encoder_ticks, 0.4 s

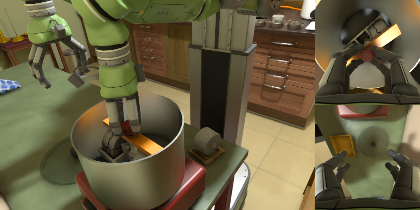R joints -5 3 81 35 104 165 117, 547 -156 311, 0 0 -100, 99 -13 0, 94, tips 18 -55 146, 18 55 147, -18 55 147, -18 -54 146. L joints -12 7 87 7 136 125 -169, 565 93 248, 0 0 -100, -74 -67 0, 13, tips 19 14 146, 18 -15 146, -18 -15 146, -18 14 146. Torso joints 814. Base. Camera 801 392 535, -63 -56 -54, -61 78 -10
1989,2082,2970,2441,3237,3927,3384,94,18,-55,146,18,55,147,-18,55,147,-18,-54,146,1908,2124,3039,2128,3594,3472,121,13,19,14,146,18,-15,146,-18,-15,146,-18,14,146,814,0,0,2048

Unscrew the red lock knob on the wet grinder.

1989,2082,2984,2428,3237,3928,3384,94,18,-55,146,18,55,146,-18,55,147,-18,-55,146,1908,2114,2998,2217,3557,3534,466,0,19,10,144,18,-6,142,-18,-6,143,-18,5,143,810,0,0,2048
